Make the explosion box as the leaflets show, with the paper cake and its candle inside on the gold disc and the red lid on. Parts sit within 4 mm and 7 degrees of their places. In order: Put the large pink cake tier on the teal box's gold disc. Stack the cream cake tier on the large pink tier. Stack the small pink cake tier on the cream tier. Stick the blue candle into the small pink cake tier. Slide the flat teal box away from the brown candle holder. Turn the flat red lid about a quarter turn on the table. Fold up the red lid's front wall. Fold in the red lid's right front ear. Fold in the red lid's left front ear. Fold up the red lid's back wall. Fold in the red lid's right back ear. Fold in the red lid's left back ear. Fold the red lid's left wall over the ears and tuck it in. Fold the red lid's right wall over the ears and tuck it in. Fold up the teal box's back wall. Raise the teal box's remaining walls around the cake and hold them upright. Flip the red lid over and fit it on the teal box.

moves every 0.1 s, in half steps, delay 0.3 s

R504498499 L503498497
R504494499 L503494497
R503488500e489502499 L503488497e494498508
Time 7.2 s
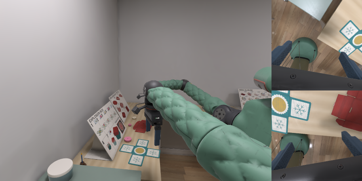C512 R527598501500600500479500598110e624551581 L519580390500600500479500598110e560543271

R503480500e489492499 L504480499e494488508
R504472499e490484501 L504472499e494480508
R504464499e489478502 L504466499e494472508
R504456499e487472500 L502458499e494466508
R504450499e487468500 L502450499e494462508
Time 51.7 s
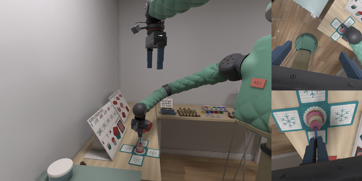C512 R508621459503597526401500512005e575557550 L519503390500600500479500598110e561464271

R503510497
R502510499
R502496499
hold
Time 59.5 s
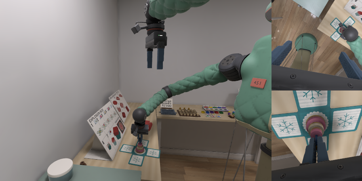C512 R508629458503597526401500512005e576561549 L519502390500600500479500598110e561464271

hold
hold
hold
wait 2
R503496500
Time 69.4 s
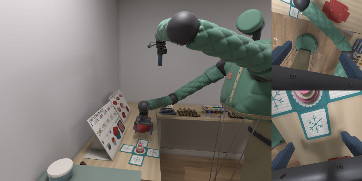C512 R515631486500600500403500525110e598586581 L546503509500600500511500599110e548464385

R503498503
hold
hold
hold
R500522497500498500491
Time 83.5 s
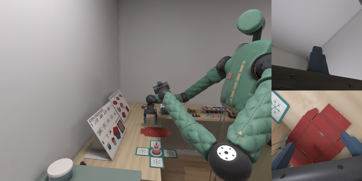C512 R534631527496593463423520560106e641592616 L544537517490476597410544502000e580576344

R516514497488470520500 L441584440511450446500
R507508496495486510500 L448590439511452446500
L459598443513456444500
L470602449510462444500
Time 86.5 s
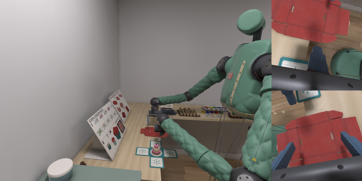C512 R543634527494582443401501512106e654590623 L551638495507582557599500488000e607606353

R503512500501500502460
R501526502500498503460
R501538502498498501460
R500540500500500500460 L502504499
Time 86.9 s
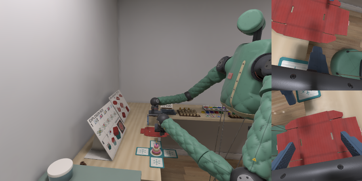C512 R543634527494582443401501512106e654590623 L551638495507582557599500488000e607606353

R502534499500500500460 L502534509
R502526499500500500464 L503564519
R502522499 L503564519
R502520496 L503548513
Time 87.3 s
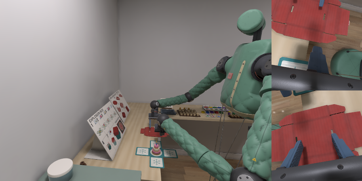C512 R543642527494582443401500511066e656592622 L551639495507582557599500488000e607607353

R502512496 L503522513
L503504519
L502484517
L501470510
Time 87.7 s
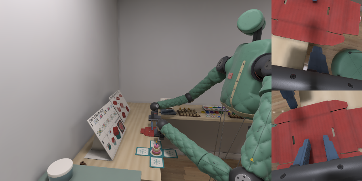C512 R543646527494582443401500511030e656594621 L551650499507582557599500488000e609610357

L502464511
L503464516
L504468520
R503510497 L505474525
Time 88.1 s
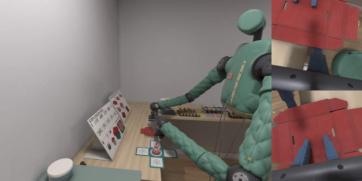C512 R543646527494582443401500511030e656594621 L552648501507582556599500488000e608610359

L505480527e493508529
L506486529
L506494529
L504498526
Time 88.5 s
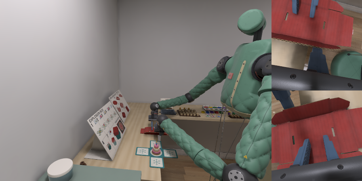C512 R543646527494581442401500511030e656594621 L552643506506582556599500489000e606610362

R502510496503502500500 L504504520
L504506517
L506508513
L505506509
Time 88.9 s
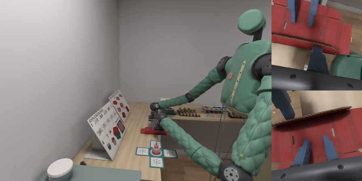C512 R543646527494581442401500511030e656594621 L553643511506582557599500489000e605611367

hold
L503500500
L502494490
L503486473
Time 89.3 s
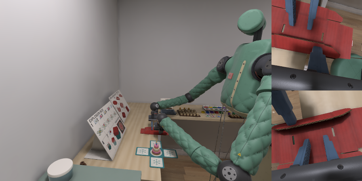C512 R543646527494582443401500511030e656594621 L553644513506582557599500489000e605612369

L515490450493500501500
L532500439486500502500
L554506462479500503500
L566506497479500503500
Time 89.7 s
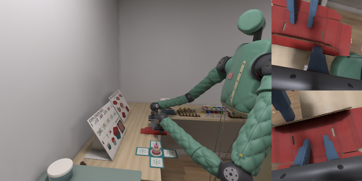C512 R543646527494582443401500511030e656594621 L553643511506582557599500489000e605612367

L549502532486500502500
L517500551
L491498557
L478498551
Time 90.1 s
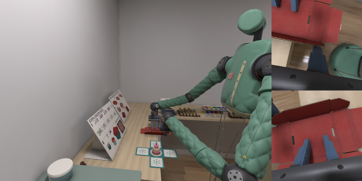C512 R543646527493582443401500511030e656594621 L562644504505589546599500489000e606611363

L481498530
hold
hold
hold
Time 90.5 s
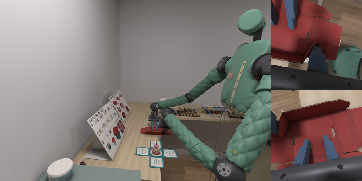C512 R543646527494582443401500511030e656594621 L562645516505590544599500489000e603612373

L502496499
hold
hold
L502496499
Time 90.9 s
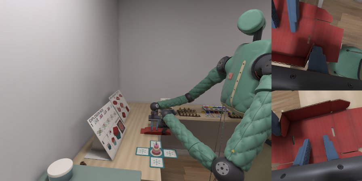C512 R543646527493582443401500511030e656594621 L561645516505590544599500489000e602612375

hold
hold
hold
L485498507
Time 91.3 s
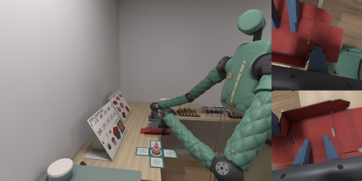C512 R543646527493582443401500511030e656594621 L561644516505590544599500489000e602612375

L469498513
L462498511
R503510497 L470498505
L482496500
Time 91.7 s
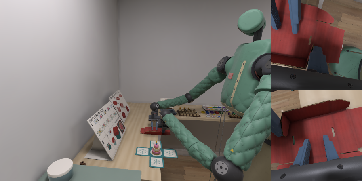C512 R543646527493582443401500511030e656594621 L561644517505590544599500489000e602612376

L497496497
L525496489
L547496481
L558496469
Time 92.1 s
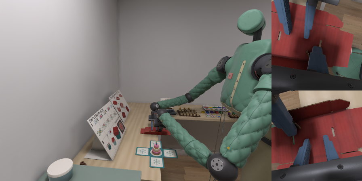C512 R543646527493582443401500511030e656594621 L554644519505590544599500489000e599611379

L556492458
L533486435
L501482418
L450488432
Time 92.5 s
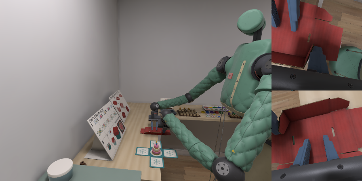C512 R543646527493582443401500511030e656594621 L563644515505590544599500489000e602612374

L410494459
L387496488
L388498504
L390498510
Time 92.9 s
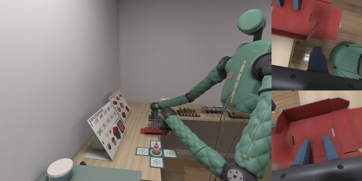C512 R543646527493582443401499511030e656594621 L559641501505590544599500489000e605609361

L393498510
L396502510
L414510516
L445512531
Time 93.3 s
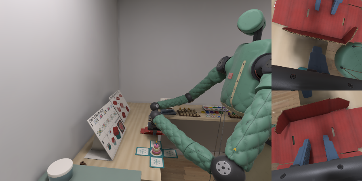C512 R543646527493582443401500511030e656594621 L536642502505590544599500489000e595604366

L475508548
L503504556
L515498558
L529496552
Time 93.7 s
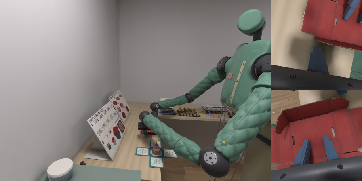C512 R543646527493582443401500511030e656594621 L520644507505590544599500488000e587601376

L539498543
L546498529
L546498516
L539496503
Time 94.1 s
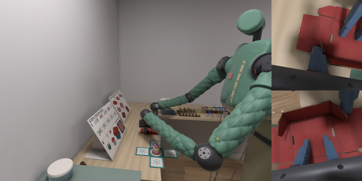C512 R543646527493582443401500511030e656594621 L524644518505590544599500489000e586602385

L534498497
L520498496
L505498496
L478496495
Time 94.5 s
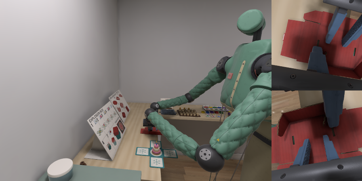C512 R543646527493582443401500511030e656594621 L532644521505590544599500489000e588604386

L454494492
L441484487
L443480483
L463482487
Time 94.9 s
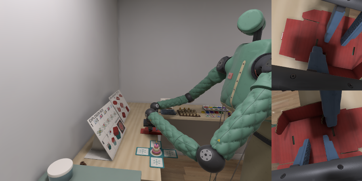C512 R543646527493582443401500511030e656594621 L531644521505590544599500489000e588604385

L486490493
hold
hold
hold
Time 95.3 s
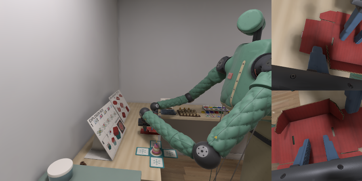C512 R543646527493582443401500511030e656594621 L521641519505590544599500489000e584601387

hold
R503492500500498500470 L510464494500500500530
R505476506 L525436492
R515464521 L554438493500498500500
R529464533 L581468499
